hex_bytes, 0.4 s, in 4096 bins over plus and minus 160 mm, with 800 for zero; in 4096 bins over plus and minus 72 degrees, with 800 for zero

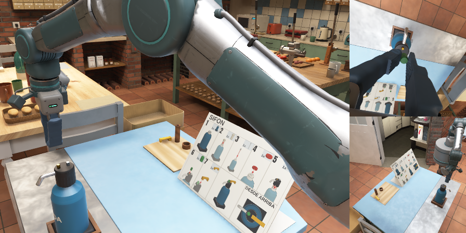R -309 355 649, -7 99 9, -57 -11 82, 15. Base. Camera 1496, 1 40 92, 100 -3 0

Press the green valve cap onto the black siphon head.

7D47F58D5800800800E68800800800
